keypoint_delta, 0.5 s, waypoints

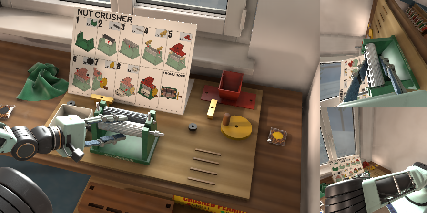R -119 833 767, 79 35 50, -11 89 -44, 47. Base. Camera 948, 0 70 72, 100 0 0

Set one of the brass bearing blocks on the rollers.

R492485480500500498500500498 B500501500
